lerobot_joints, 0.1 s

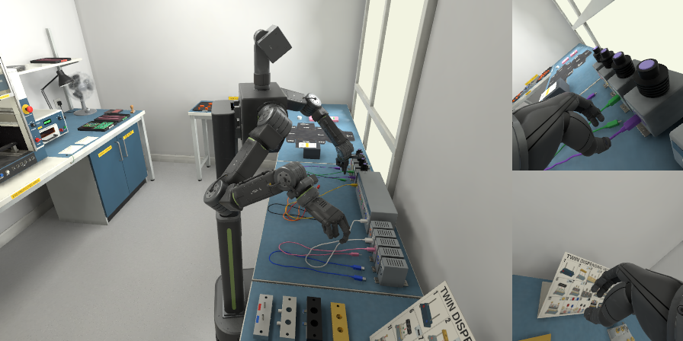R joints -45 21 84 132 52 -72 18, 182 -601 1160, 25 -17 -95, 60 -75 29, 25, tips 12 20 105, 20 58 105, 5 58 105, -8 33 55, -18 32 50. L joints 73 29 -119 77 51 -77 147, 541 255 888, 9 -2 -100, -24 -97 0, 25, tips 12 -21 105, 20 -58 105, 6 -58 105, -8 -33 55, -18 -34 48. Torso joints 882. Base. Camera -83 -1223 1698, 8 88 -46, 100 -9 -1
{"right_j1.pos": -45.1, "right_j2.pos": 21.3, "right_j3.pos": 83.8, "right_j4.pos": 131.6, "right_j5.pos": 52.0, "right_j6.pos": -71.8, "right_j7.pos": 17.5, "right_grip.pos": 31, "right_thumb_x.pos": 12.5, "right_thumb_y.pos": 20.4, "right_thumb_z.pos": 104.7, "right_index_x.pos": 19.6, "right_index_y.pos": 58.1, "right_index_z.pos": 105.5, "right_middle_x.pos": 5.2, "right_middle_y.pos": 58.0, "right_middle_z.pos": 105.0, "right_ring_x.pos": -8.5, "right_ring_y.pos": 33.3, "right_ring_z.pos": 55.1, "right_little_x.pos": -18.1, "right_little_y.pos": 32.5, "right_little_z.pos": 50.2, "left_j1.pos": 73.5, "left_j2.pos": 28.9, "left_j3.pos": -118.9, "left_j4.pos": 77.1, "left_j5.pos": 50.5, "left_j6.pos": -76.6, "left_j7.pos": 147.0, "left_grip.pos": 31, "left_thumb_x.pos": 12.2, "left_thumb_y.pos": -20.7, "left_thumb_z.pos": 104.7, "left_index_x.pos": 20.2, "left_index_y.pos": -57.9, "left_index_z.pos": 105.1, "left_middle_x.pos": 5.8, "left_middle_y.pos": -58.2, "left_middle_z.pos": 105.1, "left_ring_x.pos": -8.4, "left_ring_y.pos": -33.4, "left_ring_z.pos": 54.9, "left_little_x.pos": -18.1, "left_little_y.pos": -33.5, "left_little_z.pos": 48.2, "t1.pos": 881.7, "forward.pos": 0.0, "left.pos": 0.0, "turn_left.pos": 0.0}

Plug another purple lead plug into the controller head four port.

{"right_j1.pos": -45.1, "right_j2.pos": 21.5, "right_j3.pos": 83.8, "right_j4.pos": 131.7, "right_j5.pos": 52.0, "right_j6.pos": -72.0, "right_j7.pos": 17.7, "right_grip.pos": 31, "right_thumb_x.pos": 12.6, "right_thumb_y.pos": 20.4, "right_thumb_z.pos": 104.7, "right_index_x.pos": 19.5, "right_index_y.pos": 58.7, "right_index_z.pos": 106.0, "right_middle_x.pos": 5.2, "right_middle_y.pos": 57.9, "right_middle_z.pos": 105.0, "right_ring_x.pos": -8.5, "right_ring_y.pos": 33.3, "right_ring_z.pos": 55.1, "right_little_x.pos": -17.6, "right_little_y.pos": 32.5, "right_little_z.pos": 49.5, "left_j1.pos": 75.4, "left_j2.pos": 37.4, "left_j3.pos": -122.3, "left_j4.pos": 82.7, "left_j5.pos": 46.5, "left_j6.pos": -71.5, "left_j7.pos": 144.6, "left_grip.pos": 31, "left_thumb_x.pos": 12.3, "left_thumb_y.pos": -20.7, "left_thumb_z.pos": 104.7, "left_index_x.pos": 20.3, "left_index_y.pos": -58.4, "left_index_z.pos": 104.8, "left_middle_x.pos": 5.8, "left_middle_y.pos": -58.1, "left_middle_z.pos": 105.2, "left_ring_x.pos": -8.4, "left_ring_y.pos": -33.5, "left_ring_z.pos": 55.3, "left_little_x.pos": -18.1, "left_little_y.pos": -33.5, "left_little_z.pos": 49.2, "t1.pos": 881.1, "forward.pos": 0.1, "left.pos": -0.1, "turn_left.pos": 0.0}
